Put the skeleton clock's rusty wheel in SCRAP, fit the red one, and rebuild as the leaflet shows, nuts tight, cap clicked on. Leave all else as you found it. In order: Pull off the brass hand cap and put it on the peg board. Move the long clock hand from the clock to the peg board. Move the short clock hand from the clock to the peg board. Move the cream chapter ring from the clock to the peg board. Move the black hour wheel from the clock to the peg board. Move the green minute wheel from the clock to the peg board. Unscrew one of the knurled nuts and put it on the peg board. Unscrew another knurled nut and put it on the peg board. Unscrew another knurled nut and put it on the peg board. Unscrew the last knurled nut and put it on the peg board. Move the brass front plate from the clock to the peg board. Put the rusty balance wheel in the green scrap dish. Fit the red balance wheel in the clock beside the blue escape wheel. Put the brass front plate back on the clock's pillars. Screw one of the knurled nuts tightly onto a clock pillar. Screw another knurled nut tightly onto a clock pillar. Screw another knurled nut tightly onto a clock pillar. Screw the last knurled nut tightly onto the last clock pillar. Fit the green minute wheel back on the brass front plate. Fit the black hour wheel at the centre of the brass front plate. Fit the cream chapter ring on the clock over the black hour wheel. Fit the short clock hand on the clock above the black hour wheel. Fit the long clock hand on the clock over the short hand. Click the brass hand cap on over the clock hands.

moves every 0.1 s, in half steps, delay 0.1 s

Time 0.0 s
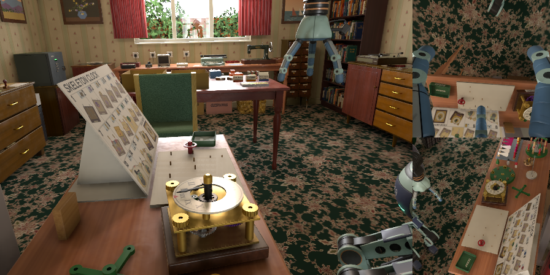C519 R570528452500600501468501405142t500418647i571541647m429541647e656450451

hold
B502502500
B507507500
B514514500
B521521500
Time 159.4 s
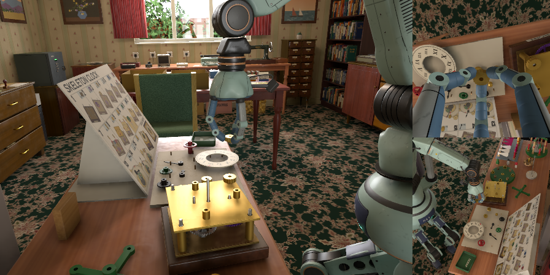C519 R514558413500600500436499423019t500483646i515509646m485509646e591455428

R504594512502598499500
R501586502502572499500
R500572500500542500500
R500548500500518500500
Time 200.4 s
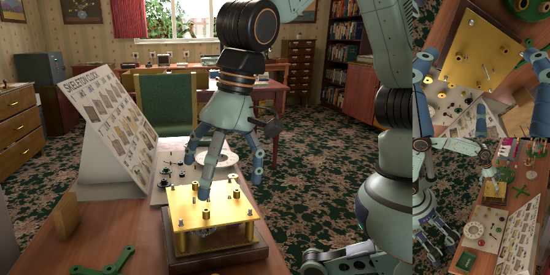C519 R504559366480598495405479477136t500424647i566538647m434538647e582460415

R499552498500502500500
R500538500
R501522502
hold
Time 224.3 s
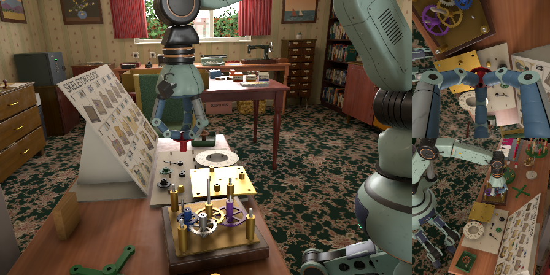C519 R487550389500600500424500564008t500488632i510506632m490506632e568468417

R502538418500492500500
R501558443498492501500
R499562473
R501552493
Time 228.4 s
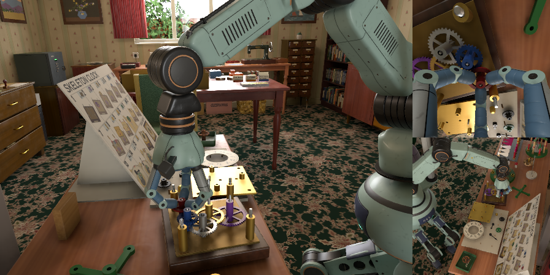C519 R488577370500600500419500559020t500481632i515509632m484508632e559478406

R500500500t500500501
hold
R500496500
R500476500t500501499i499499499m501499499
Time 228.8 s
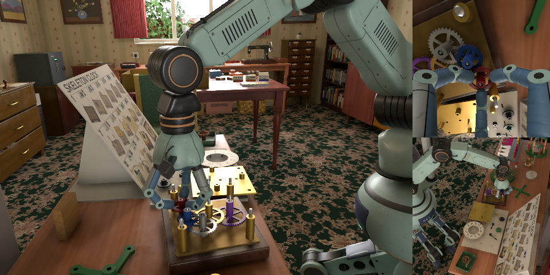C519 R488576370500600500419500559027t500480633i519512633m480512632e559478406

R500452500t500504498i495497497m505497497
R500426500t500505497i492495496m508495496
R500412500t500499500i500500501m500500501
R500422500t500496502i502501503m498501503
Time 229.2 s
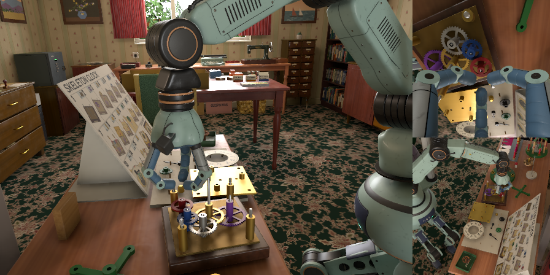C519 R488564370499600500420500559017t500484630i514508630m485509630e562475407

R500440500
R500468500i501501501m499500501
R500490500
hold
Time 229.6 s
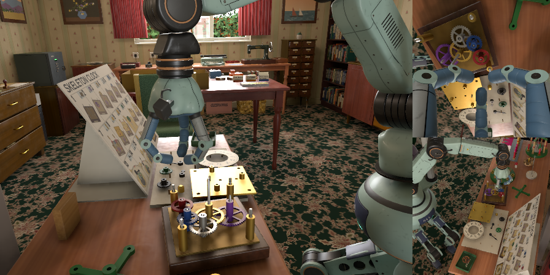C519 R488554370500600500420500559024t500480633i517510633m483510633e565472408

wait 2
Rt500493506i506503506m494504506
Rt500476514i523513515m477513515
Rt500455515i538522515m462522515
Rt500450507i544525507m456525507
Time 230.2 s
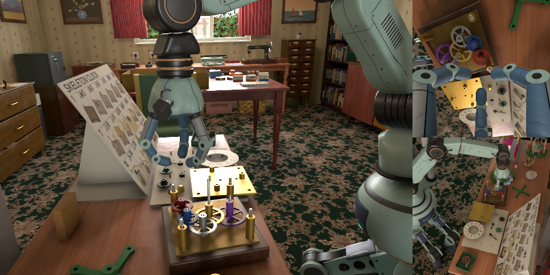C519 R488554370500600500420500559042t500470640i525515640m475515640e564472408

Rt500465500i530517500m470517500
Rt500482497i517510497m484510497
Ri507504498m493504498
Rt500497499
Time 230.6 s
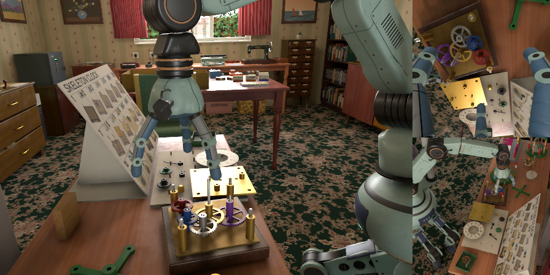C519 R488554370500600500420500559141t500420648i567539648m433539648e564472408

hold
R502500504500498500500t500505500i497498500m504498500
R511500521503492501500t500506500
R526500545505482504500t500505500i497498500m504498500
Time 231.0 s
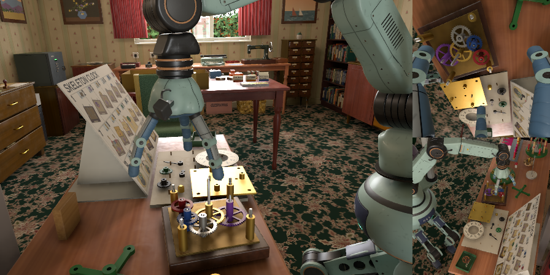C519 R488554370500600500419500559142t500419647i570540647m430540647e565472408

R542500571504472507500m502499501
R554500589505464509500t500506501i492495502m508495502
R556498597506460511500t500501501i498499501m503498501
R556500597504458512500t500506502i491495502m509495502
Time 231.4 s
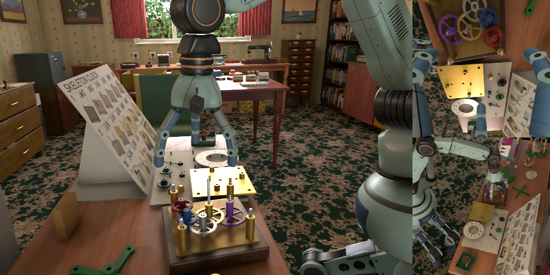C519 R496554384495600502409494542133t500425647i565537648m436537648e575463417

R558510596504458512500t500497499i503502498m496502498
R555524591503460510500m495503498
R541548569503464510500
R526566545502468508500
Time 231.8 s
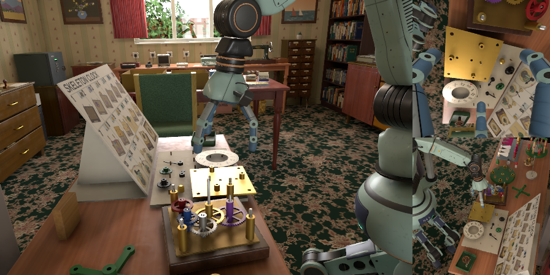C519 R508556405485599501402485512130t500425647i563536648m437536648e592455427

R512568523501472506500
R505556509501480506500
R502532504502488504500
hold
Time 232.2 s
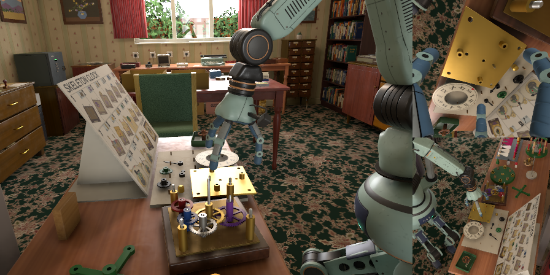C519 R511570411480598498402480491135t500424647i565538647m435538647e592455428

hold
hold
R499514494
R498528492
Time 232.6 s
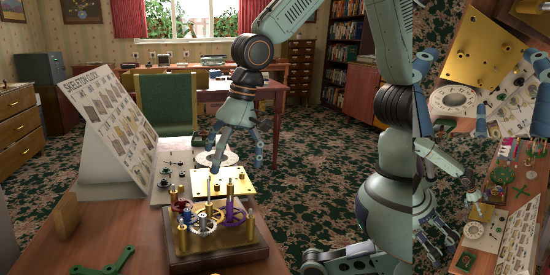C519 R511571411479598498403479489135t500424647i565538647m435538647e591455428

R498540492
R500542496
R499534498
R500522500
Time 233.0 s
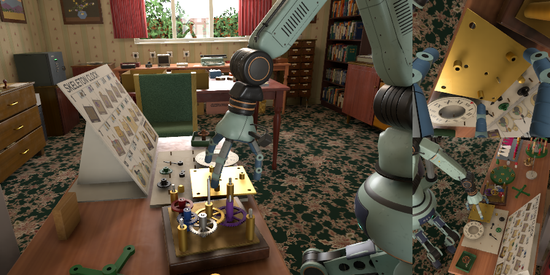C519 R511580410479598498403479489135t500424647i565538647m435538647e586457427

R501512502
hold
R500500500
hold
Rt500507500i495497500m505497500
Rt500514500i489494500m510494500
